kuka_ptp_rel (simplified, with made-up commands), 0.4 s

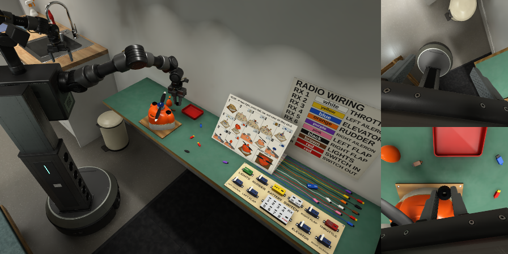R joints 22 120 -73 81 -46 34 -74, 123 -808 135, 0 0 -100, -58 -82 0, 25. L joints 143 -13 -133 90 -30 51 -159, 484 -41 289, 0 0 -100, 0 -100 0, 110. Torso joints 723. Base. Camera -1130 -758 1113, 72 -8 -69, -10 -99 0

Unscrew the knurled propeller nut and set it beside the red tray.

R: PTP_REL {A1 4.32, A2 -10.92, A3 -7.50, A4 -8.34, A5 3.57, A6 -3.58, A7 12.15}
R: GRIP(22.7)
L: PTP_REL {A1 0.08, A2 0.27, A3 0.04, A4 0.38, A5 0.03, A6 -0.23, A7 0.02}
